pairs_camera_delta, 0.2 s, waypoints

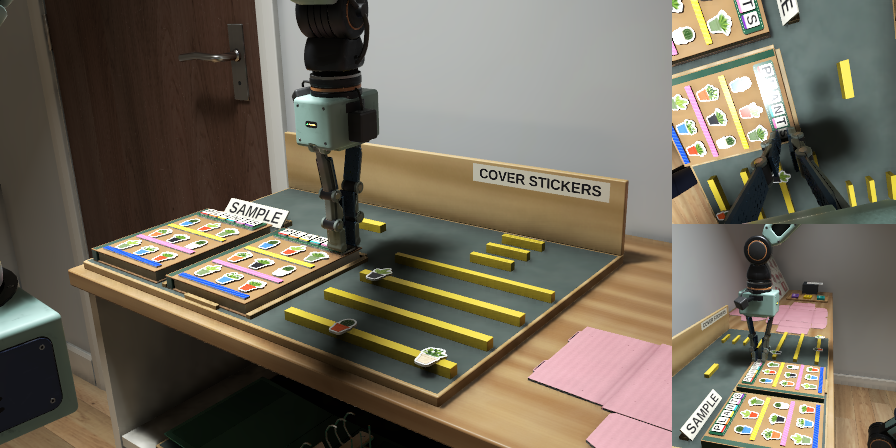R 10 11 1017, 5 94 33, 66 -28 70, 14. Camera 400, -6 -94 -33

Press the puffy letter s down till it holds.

position x=+0 y=-3 z=-1 rotation rx=-0.1 ry=+0.0 rz=+0.0 grip=+1
